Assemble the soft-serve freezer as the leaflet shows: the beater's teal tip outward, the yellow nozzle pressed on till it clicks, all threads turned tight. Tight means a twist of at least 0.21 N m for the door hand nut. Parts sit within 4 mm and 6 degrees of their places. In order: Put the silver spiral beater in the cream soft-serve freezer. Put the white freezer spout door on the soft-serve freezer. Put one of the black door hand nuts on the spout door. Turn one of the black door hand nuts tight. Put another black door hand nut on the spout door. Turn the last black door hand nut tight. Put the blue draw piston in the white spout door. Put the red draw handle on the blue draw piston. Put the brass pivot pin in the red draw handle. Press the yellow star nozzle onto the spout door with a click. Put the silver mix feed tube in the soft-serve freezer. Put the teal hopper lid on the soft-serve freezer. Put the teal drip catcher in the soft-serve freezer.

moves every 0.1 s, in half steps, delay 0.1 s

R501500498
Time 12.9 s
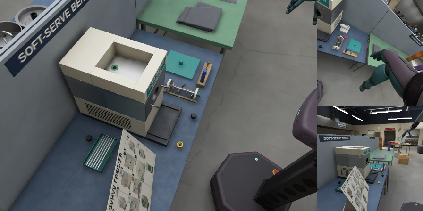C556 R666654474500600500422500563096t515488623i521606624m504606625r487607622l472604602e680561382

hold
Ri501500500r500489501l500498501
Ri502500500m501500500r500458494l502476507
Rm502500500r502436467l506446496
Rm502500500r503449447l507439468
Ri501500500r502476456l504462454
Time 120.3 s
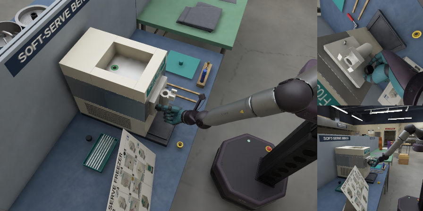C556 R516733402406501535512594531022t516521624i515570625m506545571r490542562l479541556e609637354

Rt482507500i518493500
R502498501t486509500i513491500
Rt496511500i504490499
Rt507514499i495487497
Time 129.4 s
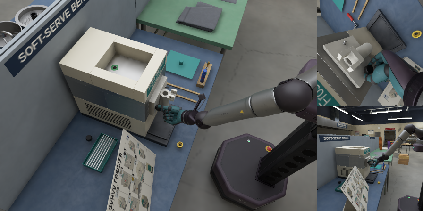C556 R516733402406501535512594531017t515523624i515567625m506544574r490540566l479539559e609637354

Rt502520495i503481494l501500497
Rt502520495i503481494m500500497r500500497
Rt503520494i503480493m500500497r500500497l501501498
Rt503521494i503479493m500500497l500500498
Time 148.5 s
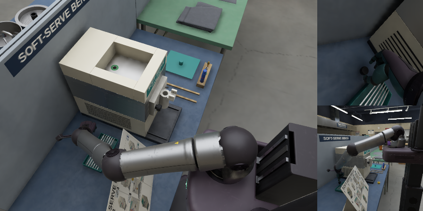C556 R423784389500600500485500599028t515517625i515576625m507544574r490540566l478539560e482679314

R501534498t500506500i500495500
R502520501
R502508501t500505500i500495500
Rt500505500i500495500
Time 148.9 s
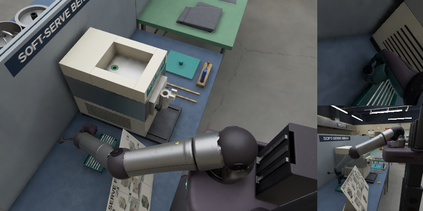C556 R423790389500600500485500599022t515522625i515573625m506543575r490540566l478539560e484685317

Rt500505500i500495500
Rt500505500i500495500
Rt500502499i500497499r500500499
Rt500508498i501491498m500500498r500500498l501501498
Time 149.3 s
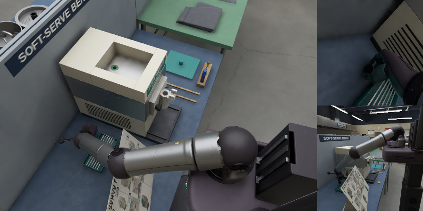C556 R423791389500600500485500599016t515525625i515569626m506543575r490540566l478539560e484685317

Rt501515496i502485496m500500497r500500497
Rt501518495i502484495m500500497r500500497l501501497
Rt501518495i502483495m500500497r500500497
Rm500500497r500500497l501500498
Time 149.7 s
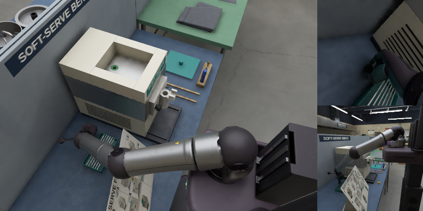C556 R423791389500600500485500599014t515527624i515567625m506544572r490540564l479540558e484685318

R503490499m500500497r500500497l500500498
R503464499m500500497r500500497l500500498
R504434496498504504500e480452456
R514408485495510511500m500500497r500501497l500501498e473420435
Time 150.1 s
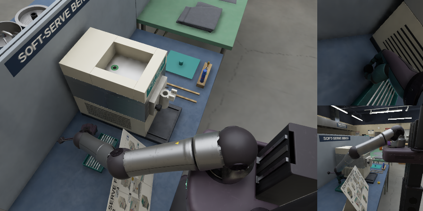C556 R423789389500600500485500599014t515527624i515567625m506544568r490540560l479540555e484684316

R529392470487518521500e468386426
R544380453482528531500m500500497r500501498l500501498e469340433
R555376440478534538500
R564376431475538541500m500501498r500501498l500501498
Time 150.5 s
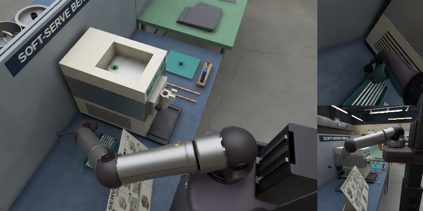C556 R426773385489599495494505600013t515527624i515567625m506544565r490541558l478541553e479666305

R566376428474538543500
R566376428473538545500
R565374430473538545500
R563372429473540545500
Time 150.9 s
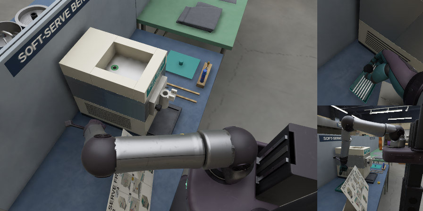C556 R435752373463592486513520597014t515527624i515567625m506545563r490542556l478542551e479630306

R561370428473538545500
R559370427475538545500e602352599
R559372429475538545500
R557372428474538547500
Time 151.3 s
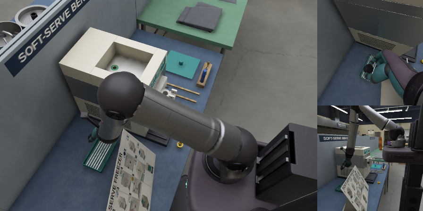C556 R444730361438577485527539588014t515527624i515567625m506545563r490542556l478542551e492598326

R557374428474538547500
R557374428474538547500
R557376428474540547500
R555376427472540546500
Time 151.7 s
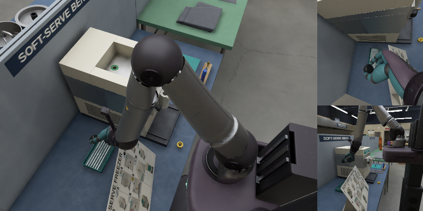C556 R453709349418556491532558575014t515527624i515567625m506545563r490542556l478542551e510580332

R555376427472538546500
R556376425474538547500
R551388434477534542500
R536426455484524528500
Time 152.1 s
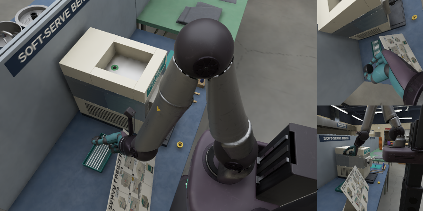C556 R462687337405532505529577557014t515527624i515567625m506545563r490542556l478542551e530568325

R518462478
R504488496497504505500
hold
hold
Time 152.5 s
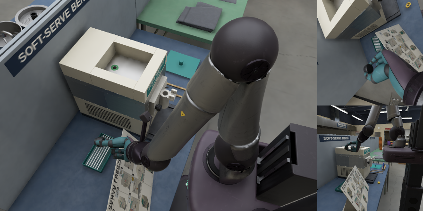C556 R466677332403521513525584549014t515527624i515567625m506545563r490542556l478542551e540564321

hold
B499497500
B496492500
B493484499
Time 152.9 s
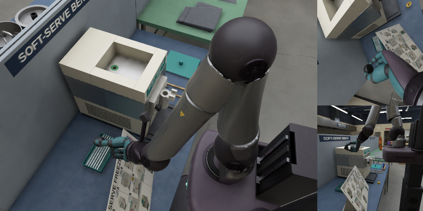C556 R466677332403521513525584549014t515527624i515567625m506545563r490542556l478542551e540564321

B489477498
B486470498
R505498503 B483463498
B481457497
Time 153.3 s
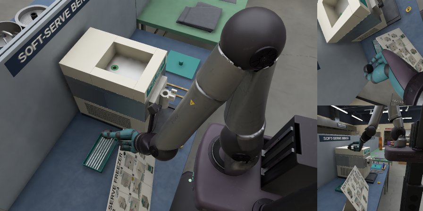C556 R473677341403521514525584549014t515527624i515567625m506545563r490542556l478542551e547564329

B479452496
B476447496
B474443496
B473440496
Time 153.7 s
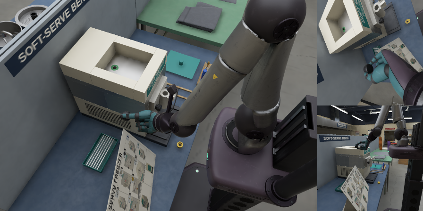C556 R487677359403521515525584548014t515527624i515567625m506545563r490542556l478542551e562564347

Rt500517495i503483495r499501500 B472438496
B471437496
B471437496
B471437496
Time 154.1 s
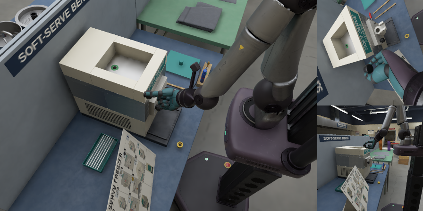C556 R507677384403521516526584548014t515527624i515567625m506545563r490542556l478542551e581564371

B472438496
B473439496
B474442496
B476447496
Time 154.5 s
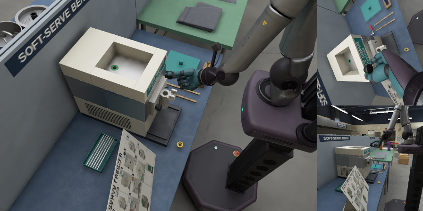C556 R527677408404521517526584548014t514527624i515567625m506545563r490543556l478542551e600564394

B478452497
B480457497
B483462497
B486469498
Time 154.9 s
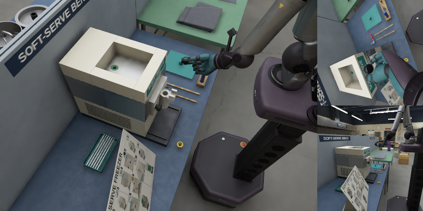C556 R543677427404521518527584547014t514527624i515567625m506545563r490543556l478542551e616564412

B489476499
B492483499
B496490499
hold
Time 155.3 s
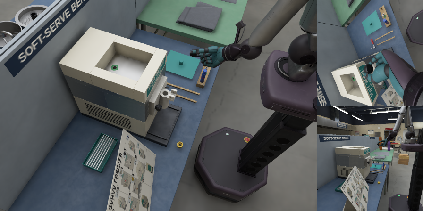C556 R551677437404521518527584547014t514527624i515567625m506545563r490543556l478542551e625564421

hold
hold
hold
hold
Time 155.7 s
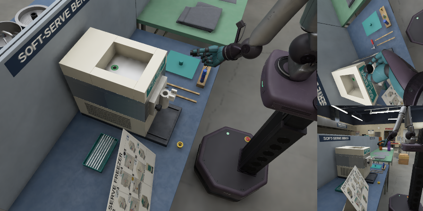C556 R551677437404521518527584547014t514527624i515567625m506545563r490543556l478542551e625564422

R491542495497504505500
R479586489495510511500
R466620483492512516500
R463630481491514518500
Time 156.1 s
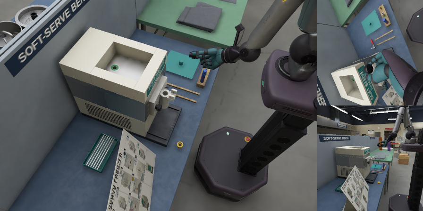C556 R550682436404519520526585546014t514527624i515567625m506545563r490543556l478542551e615567424

R465632480491514518500
R467632481491514518500
R470628485492512516500e373658503
R471622487492512516500e398650498
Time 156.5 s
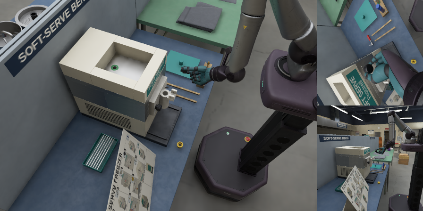C556 R543704433404511527521589539014t514527624i515567625m506545563r490543556l478542551e583590427

R472610488493510514500e423636497
R476598486494510512500t502517495e442620491
R480586483494510512500
R483576485495508511500
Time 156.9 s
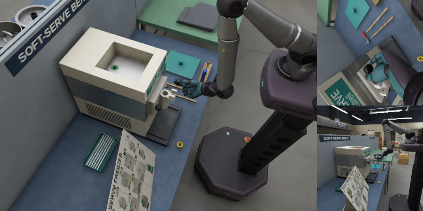C556 R538723431406503533516593535014t514527624i515567625m506545563r490543556l478542551e568613426

R489552490496506507500
R496528496
hold
hold
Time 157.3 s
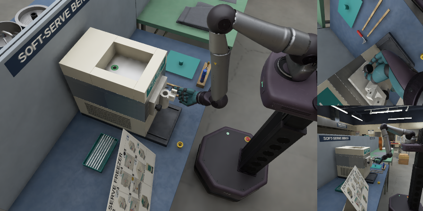C556 R535733429407500537512594532014t515527624i515567625m506545563r490543556l478542551e564625424

hold
R502498501
R497496501498498499500
R494496504499496497500
R491496504499496497500
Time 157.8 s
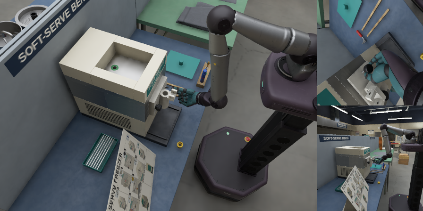C556 R535733429407500537513594532014t515527624i515567625m506545563r490543556l478542551e564626424

R488496505499496497500
R488498505
R488498505499498497500
R488498505
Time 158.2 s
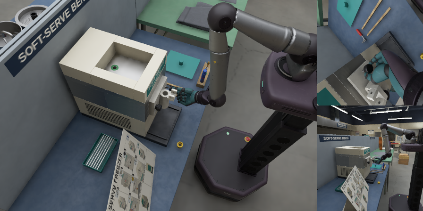C556 R533733429406502535513594531014t515527624i515567625m506545563r490543556l478542551e564624425

R488498505
R489498508
R489498508
R489498508
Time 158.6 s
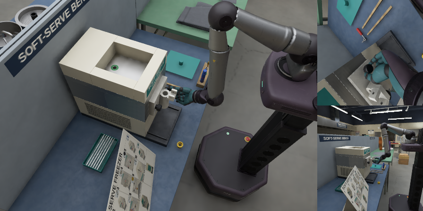C556 R531733430406502535514594531014t515527624i515567625m506545563r490543556l478542551e565623425

R490500506
hold
R498498504
hold
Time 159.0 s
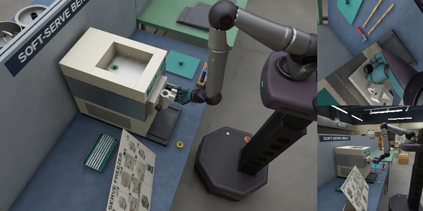C556 R529733431406502535514594531014t515527624i515567625m506545563r490543556l478542551e565623426

hold
Rt501515496i502485496m500500501
Rt500501499i500499499m500500502r500500501l500500501
Rt500495500i501505500m500500503r500499502l500499502
Rt496496500i505504500r500499503
Rt489500500i511501500m500500502l501499502
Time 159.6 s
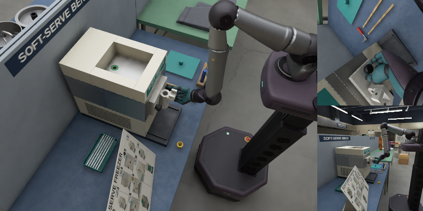C556 R528733431406503535514594531018t515524624i516569625m506545566r490542557l478541552e565622426

Rt484505500i515495500m500500502r500500502l501500502
Rt485508500i513492500r500500502
Rt494509500i506491500m500500502
Rt504513500i497488498l500500501
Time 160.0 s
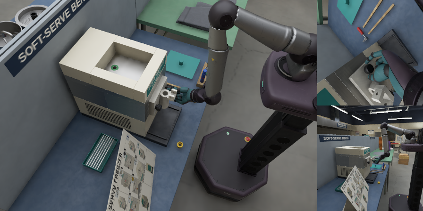C556 R528733431406503535514594531012t498528624i532565625m506545568r490542560l478541554e565622426

Rt512516499i492485496r500500501
Rt515511499i492488496
R504500502m500500501
Rt514510498i493488495
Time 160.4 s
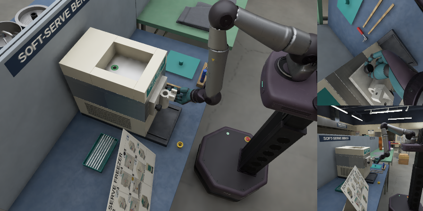C556 R528733431406503535514594531005t502533625i530561625m506545569r490542561l478541555e565622426

Rt513512497i493488495
Rt513513496i492488495l501500501
Rt514514495i492487494r500500501
Rt513516494i493486494
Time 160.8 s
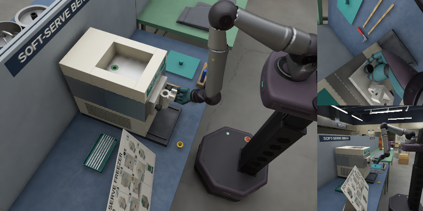C556 R528733431406503535514594531010t506529625i524563626m506545570r490542561l478541556e565622426

Rt512517494i495485494
Rt510518494i497484495
Rt504500500i497501500
Rt502498500i499504500
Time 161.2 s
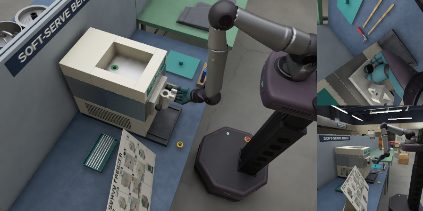C556 R528733431406503535514594531014t516527624i515566625m506545570r490542562l479541556e565622426

Rt501496500i499505500
Rt499497500i501504500
Rt492499500i508502500
Rt485503500i515497500
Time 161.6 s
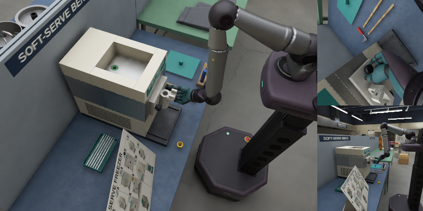C556 R528733431406503535514594531020t516523625i515571625m506545570r490542562l479541556e565622426

Rt482508500i516492500
Rt488509499i510491499
Rt499512499i501489498
Rt510515498i494486496
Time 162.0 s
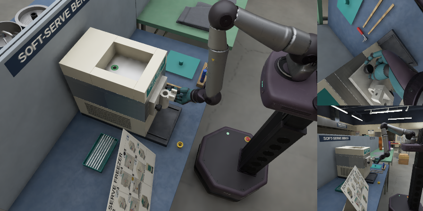C556 R528733431406503535514594531009t497530624i532563625m506545570r490542562l479541556e565623426

Rt513516498i491484496
Rt515510499i493489496
Ri493489496
Rt515511498i493489495
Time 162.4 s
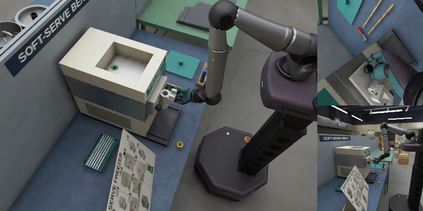C556 R528733431406503535514594531005t501532624i529560625m506545570r490542562l479541556e565622426

Rt514512497i492488495
Rt514514496
Rt514515495i493487495
Rt514516494i494486494
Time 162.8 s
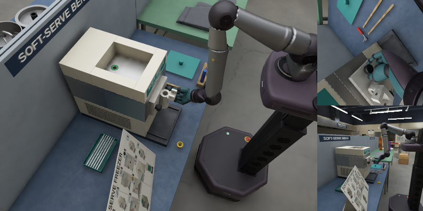C556 R528733431406503535514594531011t506529625i523564625m506545570r490542562l479541556e565623426

Rt513518494
Rt511519494i498484495
Rt505500499i498502500
Rt503496499i498505500
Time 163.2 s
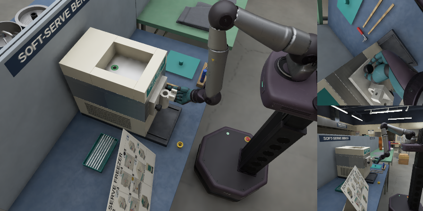C556 R528733431406503535514594531014t514526625i516566625m506545570r490542562l479541556e565622426

Rt501496500i499505500
Rt494498500i504503500
Rt487502500i512499500
Rt483507500i517494500
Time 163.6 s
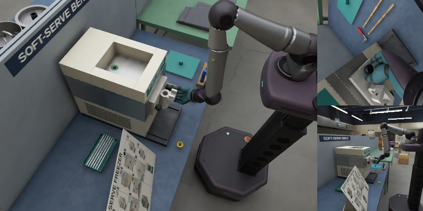C556 R528733431406503535514594531020t513523624i517571625m506545570r490542562l479541556e565622426

Rt485508500i514492500
Rt495510500i505490499
Rt506513499i496487497
Rt513516498i491484495
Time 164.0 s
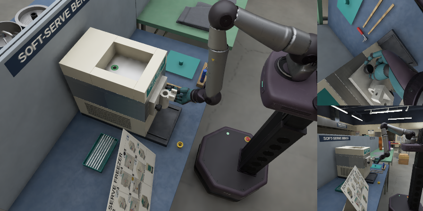C556 R528733431406503535514594531006t498532624i532561625m506545570r490542562l479541556e565623426

Rt515511499i492488496
hold
Rt514511498
Rt514512497i493488495
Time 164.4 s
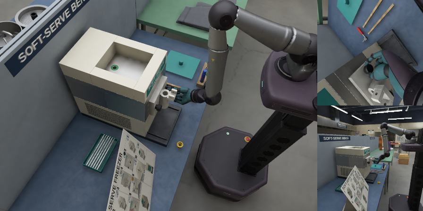C556 R528733431406503535514594531007t502531625i529561625m506545570r490542562l479541556e565622426

R501498503t515513496i492488495
Rt515514495i491487494
Rt515516495
Rt514518495i495485495
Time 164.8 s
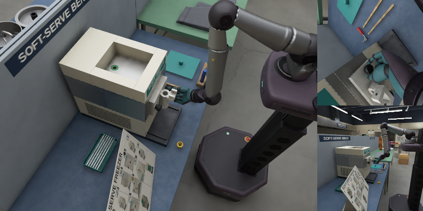C556 R528733431406503535514594531013t507527624i521565625m506545570r490542562l479541556e565623426

Rt512519494
Rt506501499i496501500
Rt504498500i498503500
Rt503496500i499504500
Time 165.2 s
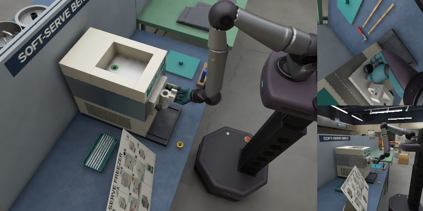C556 R528733431406503535514594531016t515525624i515568625m506545570r490542562l479541556e565622426

Rt498498500i502503500
Rt490500499i509501499
Rt483505500i515496500
Rt483508500i516492500
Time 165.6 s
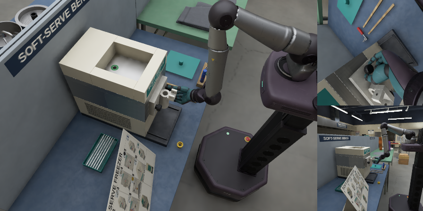C556 R528733431406503535514594531020t510523624i520571625m506545570r490542562l479541556e565622426

Rt491509500i509491500
Rt502512499i500488498
Rt511516498i493485496
Rt513516498i491484495
